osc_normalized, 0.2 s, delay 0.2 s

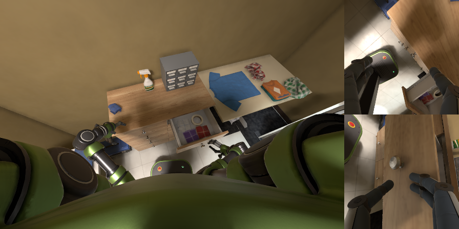R 273 -329 83, 53 64 -56, 58 21 79, 30, tips 0 -24 145, 12 23 147, -12 23 147. L 352 320 299, 15 -9 -98, 85 -49 18, 110, tips 0 64 146, 12 -63 147, -12 -63 146. Base. Camera 94 -5 1015, 46 -4 -89, -8 -100 0

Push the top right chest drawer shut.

[0.065, 0.019, 0.000, 0.005, -0.027, -0.021, 0.52, 0.000, 0.000, 0.000, 0.000, 0.000, 0.000, 0.000, 0.000, 0.000, -0.002, -0.002, 0.001, 0.000, 0.000, 0.000, -0.74, 0.000, 0.000, 0.000, 0.000, 0.000, 0.000, 0.000, 0.000, 0.000, 0.000, 0.000, 0.000]
